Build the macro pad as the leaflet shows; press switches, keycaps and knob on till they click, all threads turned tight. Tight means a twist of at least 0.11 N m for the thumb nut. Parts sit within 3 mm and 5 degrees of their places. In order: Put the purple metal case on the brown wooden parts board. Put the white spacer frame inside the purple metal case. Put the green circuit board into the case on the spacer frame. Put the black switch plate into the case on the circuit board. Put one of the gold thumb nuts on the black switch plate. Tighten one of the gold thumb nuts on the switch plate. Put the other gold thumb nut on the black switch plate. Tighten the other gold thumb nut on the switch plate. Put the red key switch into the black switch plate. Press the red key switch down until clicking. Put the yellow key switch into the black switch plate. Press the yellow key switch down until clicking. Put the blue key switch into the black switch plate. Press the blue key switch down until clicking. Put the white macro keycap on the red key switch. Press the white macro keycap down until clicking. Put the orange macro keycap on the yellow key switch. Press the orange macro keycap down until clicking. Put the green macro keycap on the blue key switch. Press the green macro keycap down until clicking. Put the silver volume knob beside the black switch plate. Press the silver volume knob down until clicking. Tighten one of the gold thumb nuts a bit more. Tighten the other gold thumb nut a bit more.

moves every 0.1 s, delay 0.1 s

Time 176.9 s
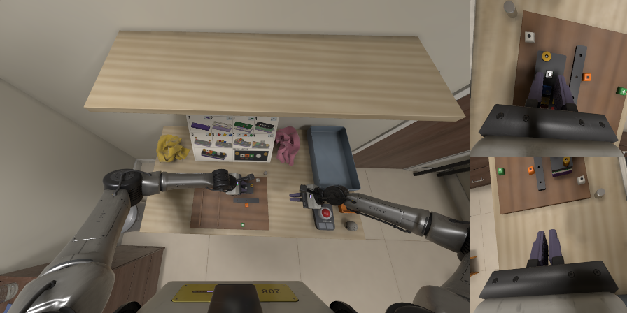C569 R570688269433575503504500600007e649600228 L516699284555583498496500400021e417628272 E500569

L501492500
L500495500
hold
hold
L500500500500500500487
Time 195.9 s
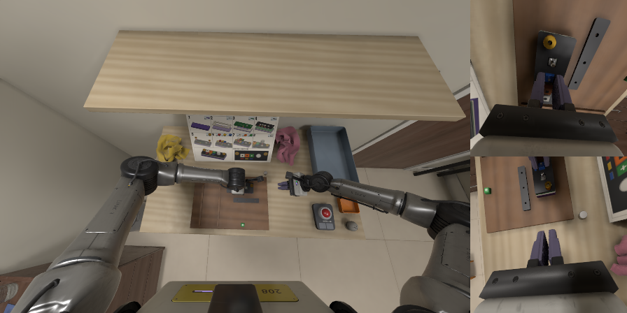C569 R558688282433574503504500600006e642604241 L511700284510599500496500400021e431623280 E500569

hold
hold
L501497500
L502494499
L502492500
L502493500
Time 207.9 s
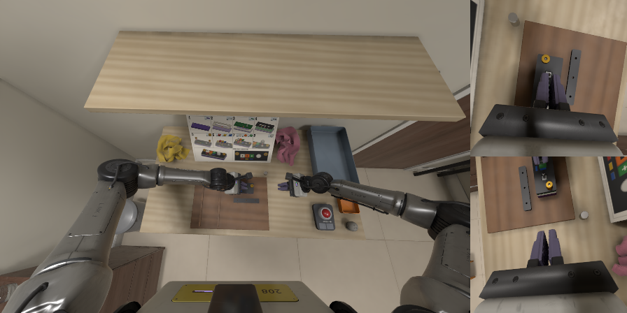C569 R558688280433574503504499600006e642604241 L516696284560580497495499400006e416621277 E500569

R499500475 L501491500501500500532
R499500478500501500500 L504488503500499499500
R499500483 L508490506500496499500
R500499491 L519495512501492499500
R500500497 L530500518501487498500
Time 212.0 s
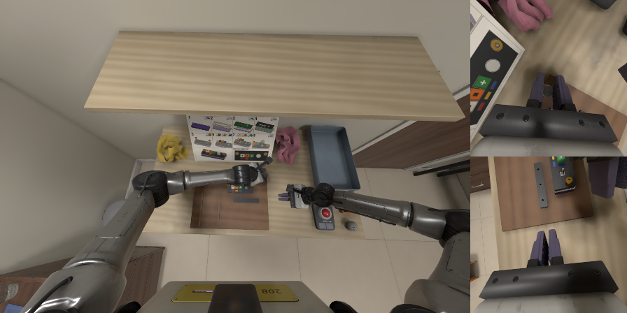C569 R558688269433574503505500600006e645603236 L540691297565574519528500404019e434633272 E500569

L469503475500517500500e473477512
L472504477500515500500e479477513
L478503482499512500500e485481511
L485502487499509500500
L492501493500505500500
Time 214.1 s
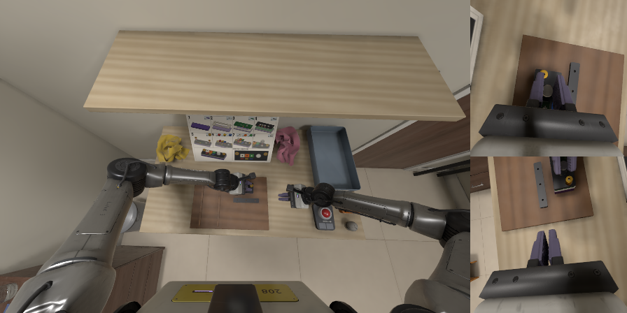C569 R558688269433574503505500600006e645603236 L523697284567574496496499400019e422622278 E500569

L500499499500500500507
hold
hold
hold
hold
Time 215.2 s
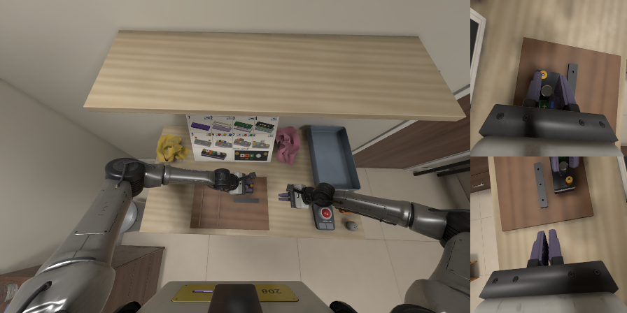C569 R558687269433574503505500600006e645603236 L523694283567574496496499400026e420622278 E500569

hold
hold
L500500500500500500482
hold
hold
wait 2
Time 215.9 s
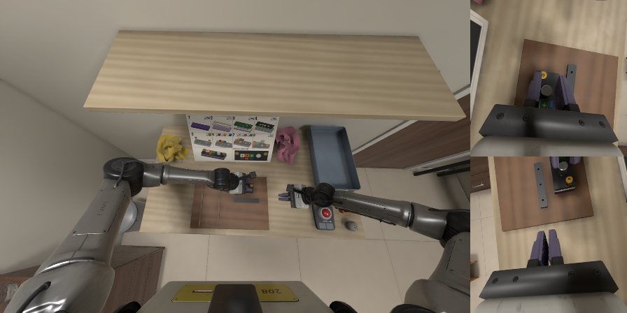C569 R558688269433574503505500600006e645603236 L523693284567574496496499400026e420621278 E500569

hold
hold
hold
L500501500
L500504500
L500506499
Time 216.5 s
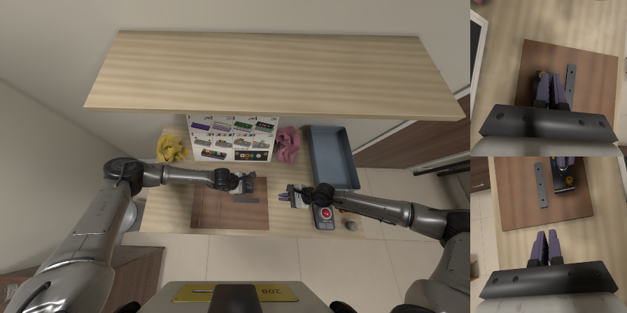C569 R558688269433574503505500600006e645603236 L523693284567574496496499400006e420621278 E500569

L500508499
L500511499e505501500
L500514499
L499517499
hold
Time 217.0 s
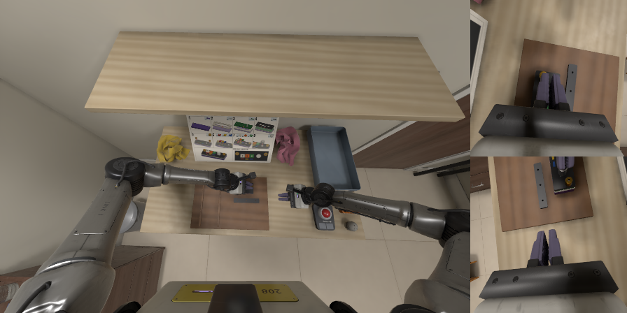C569 R558688270433574503504499600006e645603236 L523695284568573496495499400006e421621278 E500569

hold
hold
R494501502500500502540 L500510499
R486503505500500504540 L500504499
R475505510500500507540 L500498499
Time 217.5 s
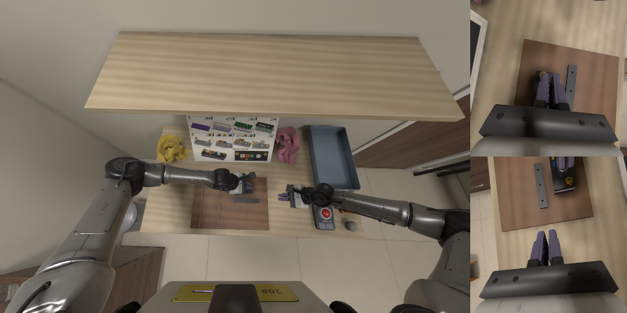C569 R557688270432574503505500600006e644604237 L523695284568573496496499400006e421621278 E500569

R466506514500500509540 L499492499500500501517
R458508517500500511540 L496488500500499503500
R454510519501500512540 L491490502500498507500
R455510518501500512500 L482498502499496514500
R460510516501500511500 L472506503498493521500e497492504
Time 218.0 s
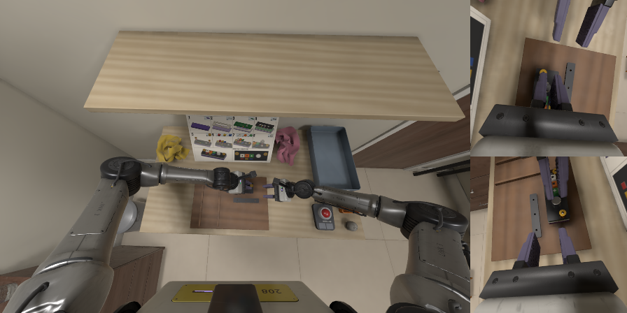C569 R538692278421561503504500600040e633618243 L521691284563577497497499400015e418620278 E500569

R473512512500500508500 L463509504498491527500e500489507
R485515507500500505500 L459510505498490530500e504488510
R494515503 L462509503498490529500e508489510
R499514500 L467507502498491526500
R500512500 L475505502498494520500
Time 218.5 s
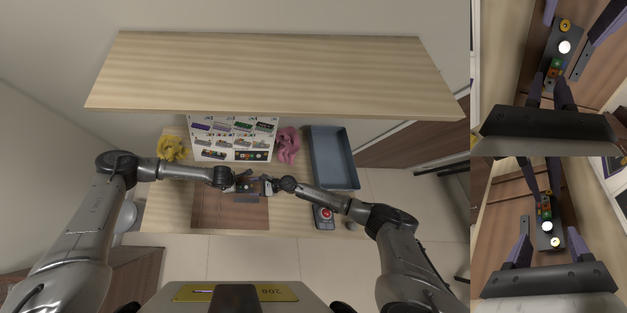C569 R525699283413550503504500600062e621632241 L503695286521598501514498401023e419615282 E500569

R500512500500501500460 L483503502498496513500
R500507500500500500460 L491502500499498507500
R500503500500500500460 L497501500
hold
R501500500500500500460
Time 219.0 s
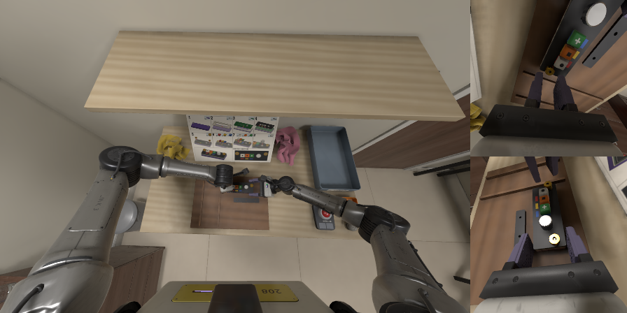C569 R525703283413550504504500600053e619635240 L494696286500600500521500402023e422613284 E500569

R500500500500500499460
R500500500500500499490
R500500500500500500490
R501500500500500500490
hold
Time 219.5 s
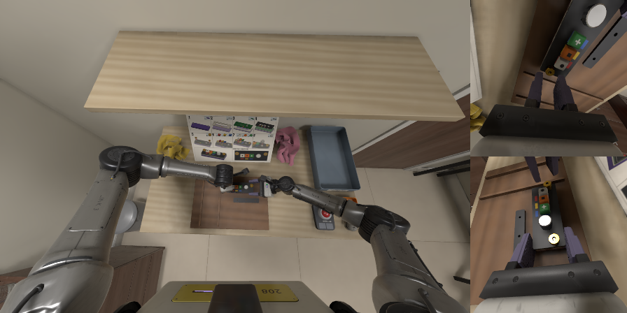C569 R525703283413550504504500600052e619635240 L494696287500600500521500402023e422613284 E500569

hold
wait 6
L500503500
L500506500
L500508499
L500509500
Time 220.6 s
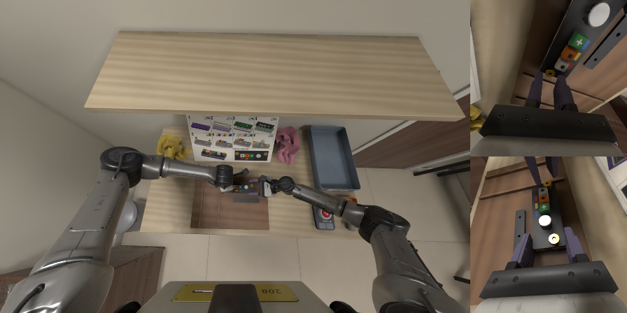C569 R525703283413550504505500600052e619635240 L494698286500600500521500402023e422614284 E500569

L500508500
L500507500
hold
hold
L500500500500500500478
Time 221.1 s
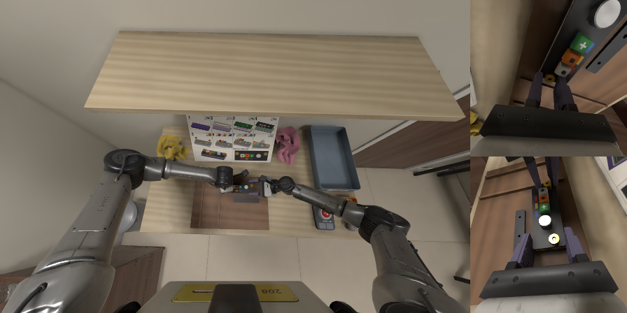C569 R525703283413550504505500600052e619635240 L494701286500600500521500402023e423616283 E500569

hold
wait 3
L500500500
hold
hold
L500500502500511500500
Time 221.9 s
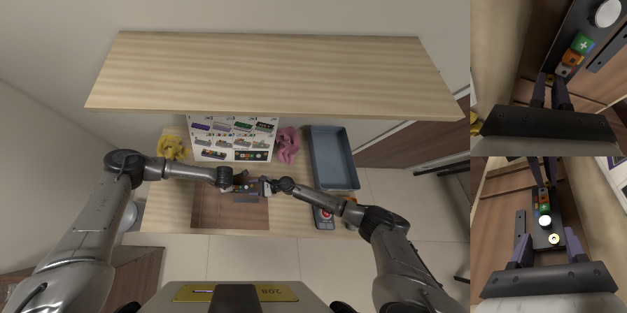C569 R525703283413550504504500600052e619635240 L494701286500600500521500402014e423616283 E500569

L500500503500520500500
L500500502500515500500
L500500501500506500500
hold
hold
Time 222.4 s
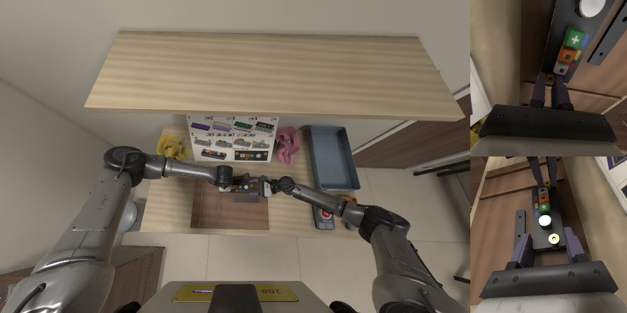C569 R525703283413550504505500600052e619635240 L494701287500600500502500400014e424614284 E500569

L500500502500522500500
L501500504500540500500
L501500503500531500500e508487509
hold
R501500500
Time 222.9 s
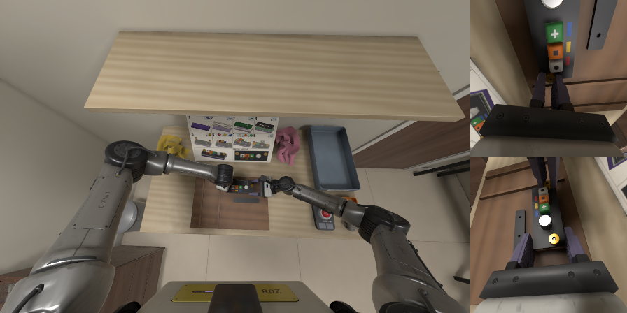C569 R525703283413550504504500600052e619635240 L494701288500600500465500406014e426610287 E500569

hold
L500500500500503500500
L501500501500519500500
L502500503500536500500
L503500503500544500500
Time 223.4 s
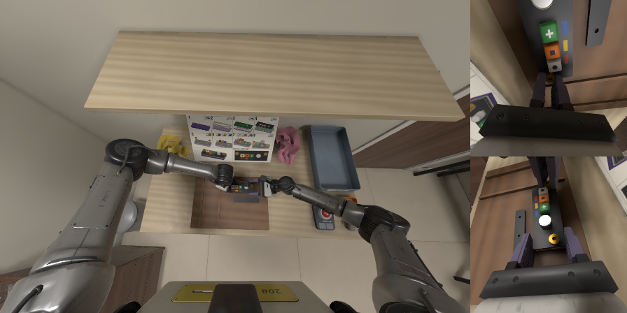C569 R525703283413550504504500600052e619635240 L495701289500600500453500412014e427608288 E500569

L503500502500542500500
L502500501500527500500
L501500500500511500500
hold
hold
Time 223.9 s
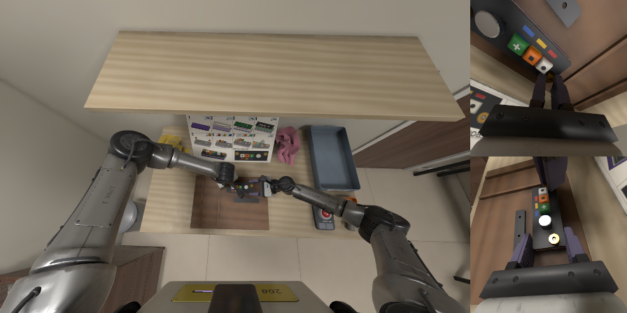C569 R525703283414550504504500600052e619635240 L496701290500600500413500450014e432604291 E500569

L500500499500500500510
L500500499500500500508
hold
hold
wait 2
L500500500500497500500
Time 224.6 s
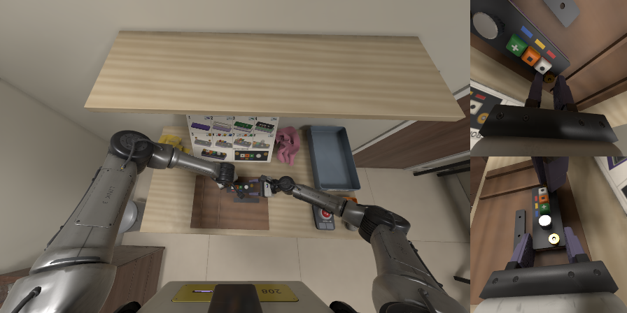C569 R525703283414550504504500600052e619635240 L496701290500600500413500450022e432604291 E500569

L499500499500482500500e496503498
L498500498500467500500
L497500497500459500500
L497500496500457500500
L498500496500457500500
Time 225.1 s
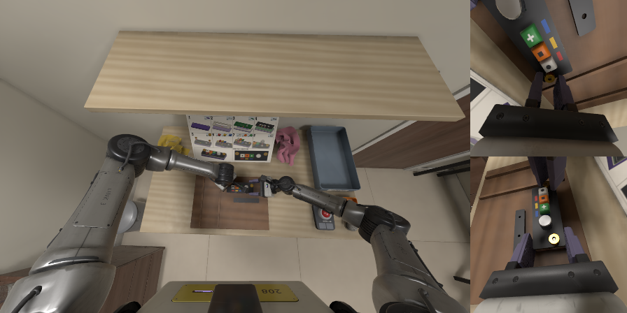C569 R525703283414550504504500600052e619635240 L495701289500600500440500420022e429607289 E500569

L499500496500458500500
L500500496500458500500e491513491
L500500496500461500478
L501500497501475500500
hold
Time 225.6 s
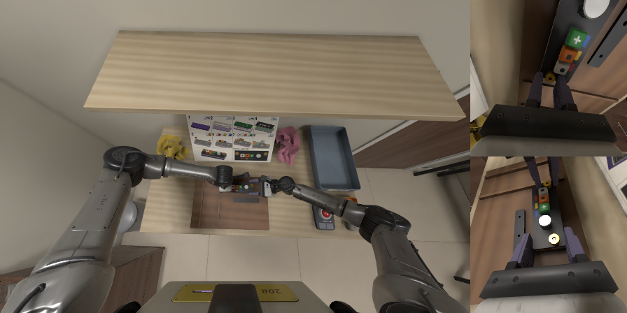C569 R525703284414550504505500600052e619635240 L494701287500600500513500401022e423614284 E500569

L500500500500499500500
hold
hold
hold
hold
L500500502500522500500
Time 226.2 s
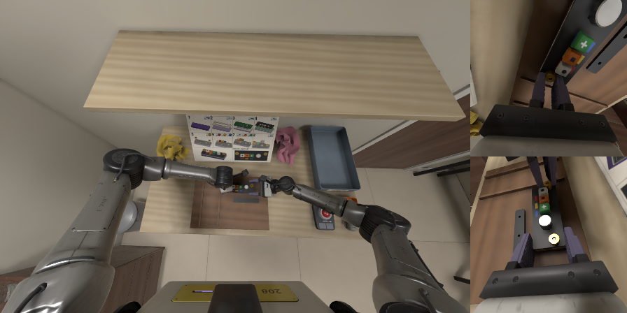C569 R525703283414550504505500600052e619635240 L494701286500600500521500402015e423615283 E500569

L500500504500540500500
L500500503500530500500
L500500501500512500500
hold
L500500499
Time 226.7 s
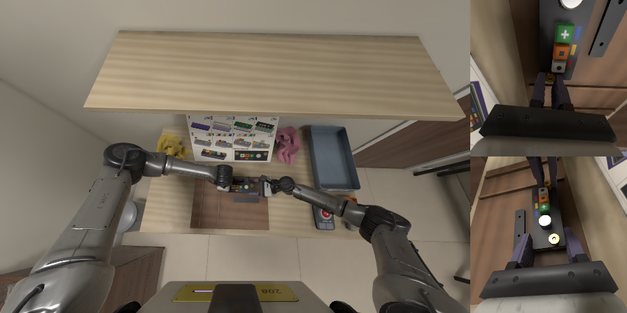C569 R525703283414550504505500600052e619635240 L494701288500600500482500402015e425612286 E500569

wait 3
L500500498
hold
hold
L500500499
hold
L500500500500509500500
L501500502500524500500
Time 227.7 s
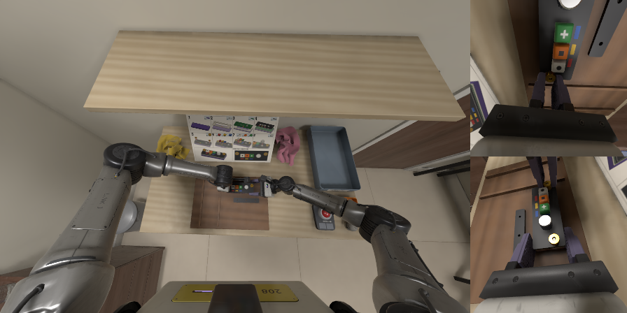C569 R525703283414550503504500600052e619635240 L494701288500600500482500402015e425612286 E500569

L502500503500536500500e512485510
L502500503500540500500
L503500502500540500500
L503500501500539500500
L502500501500531500500
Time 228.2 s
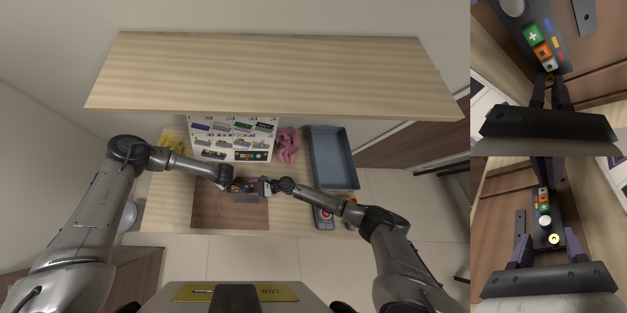C569 R525704283414550504504500600052e619635240 L495701289501600500430501428015e430606290 E500569

L500500500500516501500
hold
hold
L499500499499499500510
L499500499499499500508
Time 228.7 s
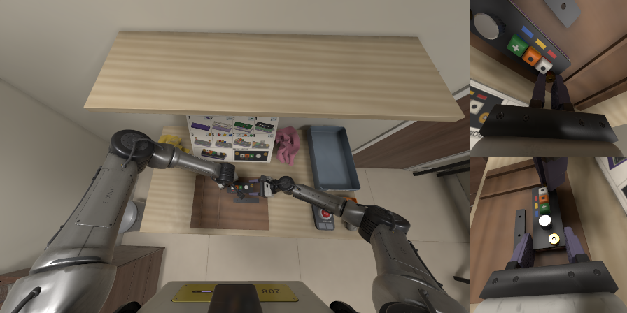C569 R525703283414550503504500600052e619635240 L496701290500600500413500451014e433603291 E500569

hold
hold
hold
hold
L500500500500497500500
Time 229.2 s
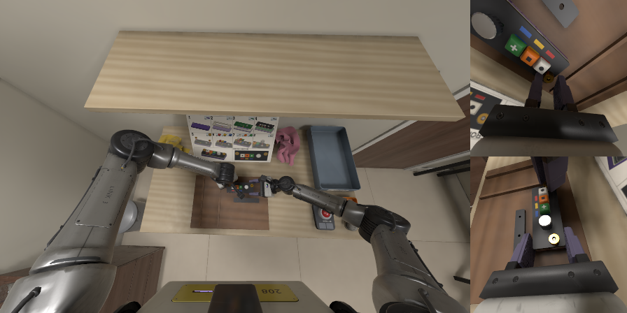C569 R525703283414550504504500600052e619635240 L496701289500600500413500450022e433603291 E500569

L499500499500483500500
L497500498500467500500
L496500497500459500500
L497500497501457500500e488512492
L499500496501457500500
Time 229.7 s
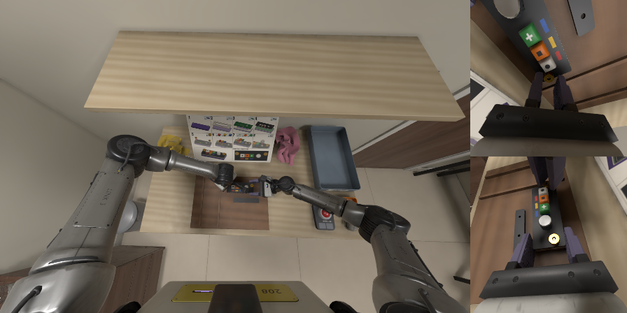C569 R525703283414550504504500600052e619635240 L495701289500600499440500420022e428607289 E500569

L499500495500457500500
L499500495500458500500
L500500496500461500478
L501500497500475500500
L500501499
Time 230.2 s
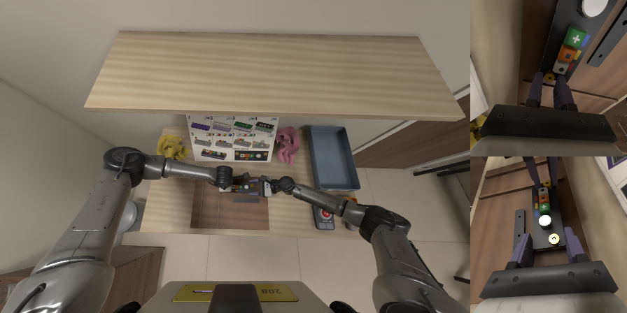C569 R525703283414550504505500600052e619635240 L494701286500600500513500401022e423615283 E500569

hold
hold
hold
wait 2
L500500502500522500500
L500500504500540500500e509483512
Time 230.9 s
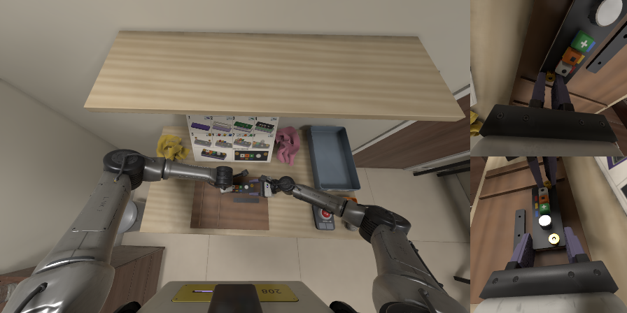C569 R525703283414550504504500600052e619635240 L494701286500600500521500402015e422616283 E500569

L500500503500531500500
L500500500500512500500
hold
hold
L501500500500517500500
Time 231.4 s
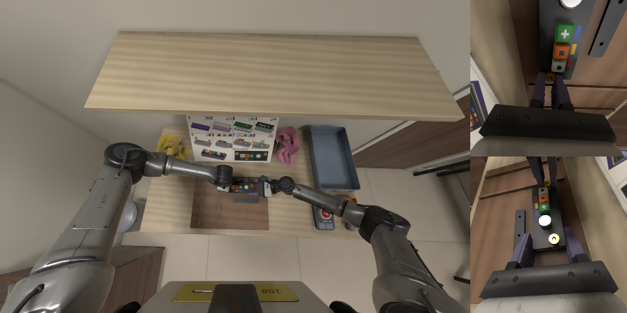C569 R525704283414550504504500600052e619635240 L494701288500600500483500401015e425611286 E500569

L501500502500533500500
L502500503500540500500
L503500502500540500500
L503500501499540500500
L502500501499537500500e514486509
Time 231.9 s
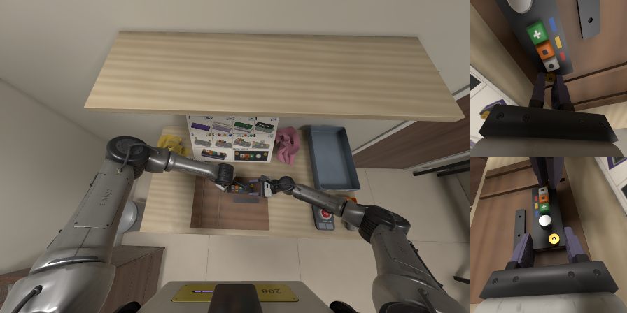C569 R525704283414550504504500600052e619635240 L495701289500600500436501423015e429607289 E500569

L501500500500523500500
L500500500500509500500
L499500499
hold
L499500499500500501510
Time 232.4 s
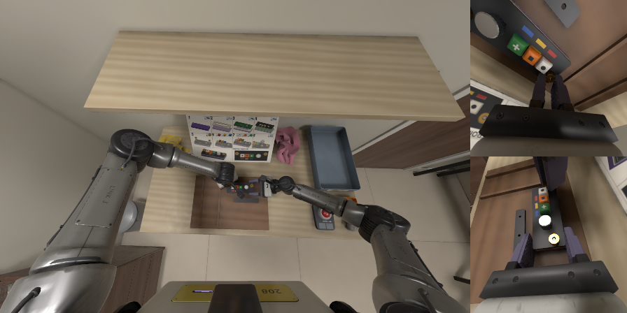C569 R525703283414550503504500600052e619635240 L496701290501600500413501451014e433603291 E500569

L499500499500500501508
hold
hold
L500500500500497500500
L499500499500482500500
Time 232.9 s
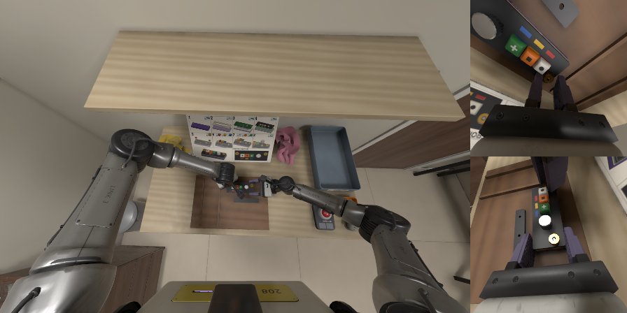C569 R525703283414550504504500600052e619635240 L496701290500600500413500450022e433603291 E500569

L497500498500466500500
L497500497500459500500
L497500497500458500500
L498500496501457500500
L499500495501457500500
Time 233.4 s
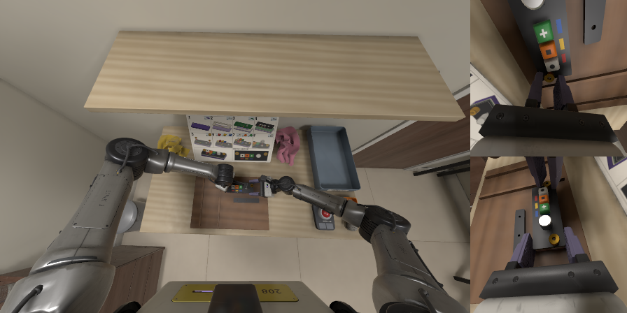C569 R525703283414550504504500600052e619635240 L494701288500600500460500408022e427608288 E500569

L500500495500458500500e491514490
L500500496500461500478e493512491
L500500498500475500500e496508494
L500501499500491500500
hold
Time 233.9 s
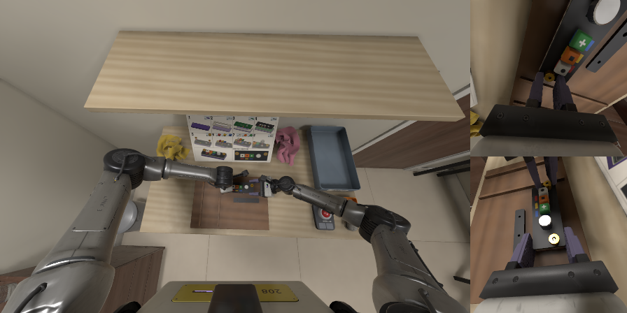C569 R525703283414550504504500600052e619635240 L494701286500600500521500402016e423615283 E500569

L500500500500500500500
hold
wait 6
L500500503500522500500
L500500505500540500500
L500500504500531500500
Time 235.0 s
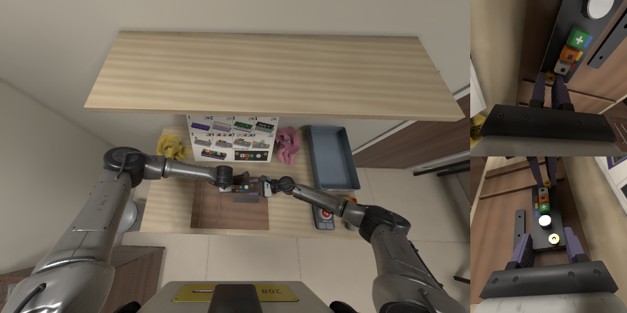C569 R525703283414550504505500600052e619635240 L494701287500600500501500400015e423614284 E500569

L500500501500512500500
hold
hold
L501500501500522500500
L502500503500541500500e512484511
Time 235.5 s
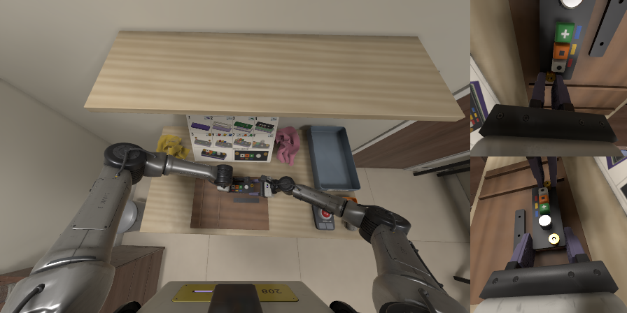C569 R525703283414550504505500600052e619635240 L494701288500600500479500402015e425612286 E500569

L501500502500531500500
L500500500500512500500
hold
hold
L500500500500511500500
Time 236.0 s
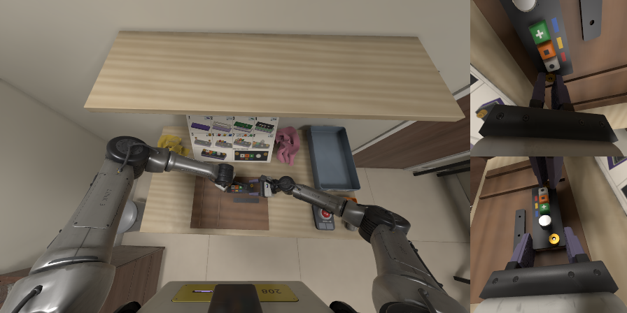C569 R525703283414550503504500600052e619635240 L495701289500600500445500416015e428607289 E500569

L501500501500520500500
L501500501499515500500
hold
L500500499500502500500
hold
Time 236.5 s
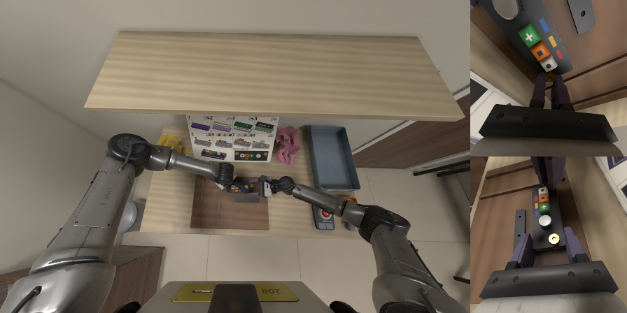C569 R525703283414550504504500600052e619635240 L495701290500600500431500428014e430606290 E500569

hold
L501500500500516500500
L502500501500529500500
L501500500500522500500
L500500499500509500500
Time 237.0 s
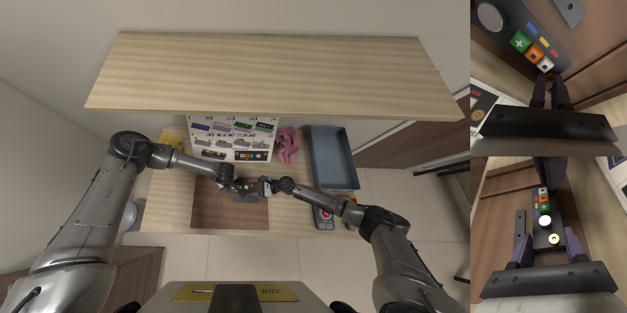C569 R525704283414550504504500600052e619635240 L496701290500600500415500447014e432604291 E500569

hold
hold
L499500499499501500510
L499500499500501500508
hold
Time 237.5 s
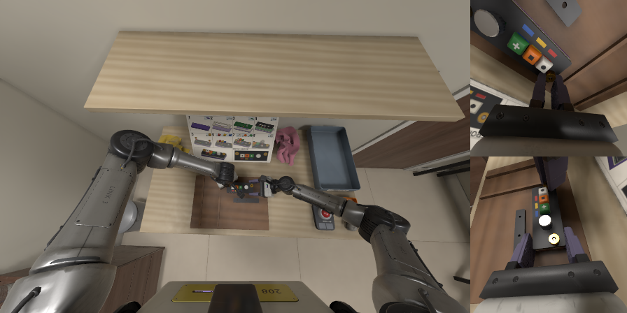C569 R525703283414550503504500600052e619635240 L496701290500600500413500450014e432603291 E500569

hold
hold
hold
L500500500500491500500
L499500499500474500500
